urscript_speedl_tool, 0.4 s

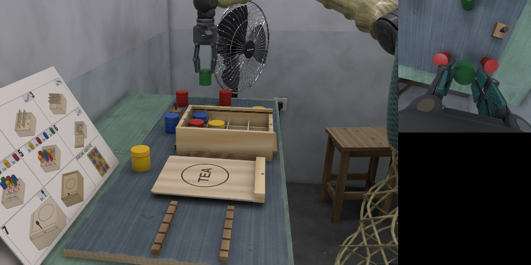R 21 305 1374, -1 100 0, -99 -1 16, 43. Base. Camera 469, 0 38 92, 100 1 0

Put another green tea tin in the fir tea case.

speedl(in_tool([0.211, -0.062, -0.051, 0.00, 0.00, 0.00]), a=5)
rq_move(178)
set_base([0.000, 0.000, 0.000])
